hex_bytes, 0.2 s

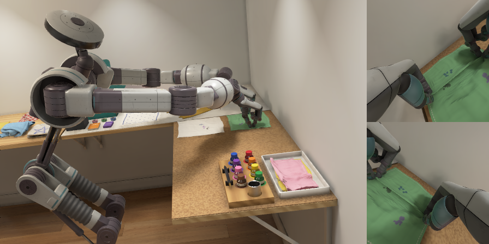R 279 739 1848, 0 100 1, 99 0 12, 0, tips 22 44 152, 26 62 154, 9 56 79. L 285 738 2057, 0 100 0, -99 0 13, 0, tips 21 -39 154, 26 -58 153, 9 -54 80. Base. Camera 759, -4 34 94, 99 13 0

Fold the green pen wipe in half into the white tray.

80B801802800800800FFF8008008008008008008008008008007FD7F9800800800FFF7FD7F47F8800800800800800800800800800
